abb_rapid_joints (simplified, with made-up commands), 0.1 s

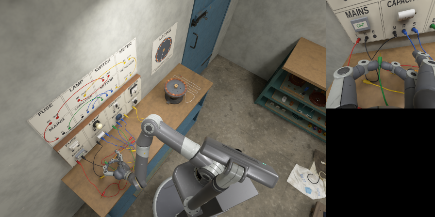R joints -31 76 38 120 52 -109 106, 400 515 932, 77 55 -33, 49 -84 -24, 5, tips 0 -17 160, 30 94 176, 0 11 161, -30 95 177. Torso joints 886. Base. Camera -119 443 2381, 47 -26 -85, -38 -92 7
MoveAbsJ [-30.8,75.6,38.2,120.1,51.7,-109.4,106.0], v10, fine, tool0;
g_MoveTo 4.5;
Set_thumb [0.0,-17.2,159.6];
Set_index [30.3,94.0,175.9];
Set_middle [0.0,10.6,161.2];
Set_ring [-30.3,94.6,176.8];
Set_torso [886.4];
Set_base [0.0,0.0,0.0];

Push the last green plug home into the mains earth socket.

g_MoveTo 0.0;
Set_thumb [0.0,-7.4,153.5];
Set_index [30.3,94.1,175.9];
Set_middle [0.0,-4.1,151.6];
Set_ring [-30.3,94.0,176.9];
